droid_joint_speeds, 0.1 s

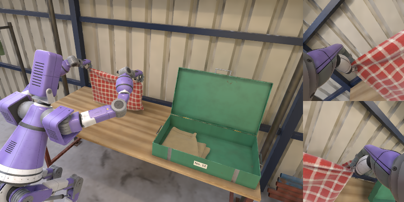R joints 134 47 -67 75 49 -67 42, 741 -323 345, 46 -3 -89, 86 -23 46, 0, tips 16 45 122, 21 53 124, 4 54 124, -12 51 122. L joints 135 33 -69 79 45 -71 41, 743 166 346, 46 9 -88, -89 3 -46, 0, tips 15 -41 124, 21 -54 126, 5 -51 125, -13 -46 122. Torso joints 260. Base. Camera -525 -976 947, 81 34 -48, 41 -91 4

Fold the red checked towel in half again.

[-0.09, -0.10, -0.14, 0.00, -0.41, -0.15, 0.82, 1.00, 0.000, 0.000, 0.000, 0.000, 0.000, 0.000, 0.000, 0.000, 0.000, 0.000, 0.000, 0.000, -0.16, 0.04, -0.05, 0.03, -0.16, 0.19, 0.11, 1.00, 0.000, 0.000, 0.000, 0.000, 0.000, 0.000, 0.000, 0.000, 0.000, 0.000, 0.000, 0.000, 0.020, 0.000, 0.000, 0.00]
